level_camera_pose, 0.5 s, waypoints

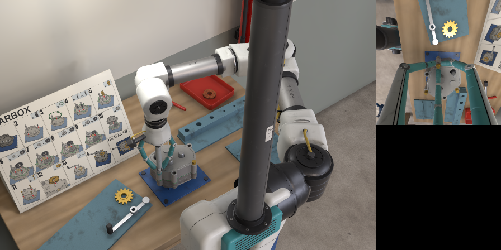R -76 1223 947, 0 100 0, -13 0 99, 16, tips 0 -15 200, 13 7 200, -13 7 200. Base. Camera 1342, 1 74 68, 100 -1 0
R481806487500600500487500599016t500500500i500500500m500500500 B500500500

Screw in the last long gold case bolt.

R481806487500600500400500506000t500508500i494497500m504499500
